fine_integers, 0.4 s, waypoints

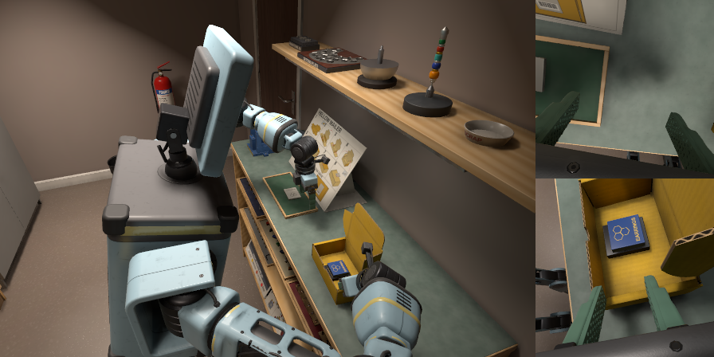R 448 -129 76, 2 63 -78, 100 -3 0, 44. L 464 247 110, 9 -1 -100, -4 -100 0, 97. Base. Camera 79 -664 848, 21 81 -55, 96 -27 -3
44771,-12872,7616,-18636,-18031,-6553,4383,46394,24730,10964,31320,-550,1339,9662,0,0,0

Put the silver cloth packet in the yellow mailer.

44748,-12931,6764,-18714,-18025,-6374,4439,46998,37004,10044,31382,-524,1296,9662,-4,11,1
